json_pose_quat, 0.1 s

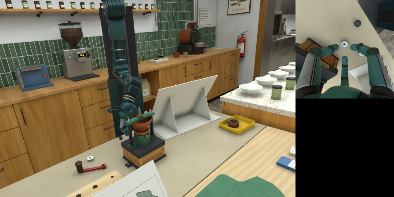R 350 14 868, 0 0 -100, -76 66 0, 36, tips 0 -26 153, 23 13 152, -22 13 153. Base. Camera 1247 50 1334, -95 7 -32, 10 99 -8
{"arm": {"position": [0.350, 0.014, 0.868], "rotation": [0.000, 0.415, -0.910, -0.002], "gripper": 0.036, "thumb": [0.000, -0.026, 0.153], "index": [0.023, 0.013, 0.152], "middle": [-0.022, 0.013, 0.153]}, "base": [0.000, 0.000, 0.000]}

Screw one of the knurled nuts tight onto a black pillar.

{"arm": {"position": [0.350, 0.014, 0.864], "index": [0.023, 0.013, 0.153], "middle": [-0.022, 0.014, 0.153]}}
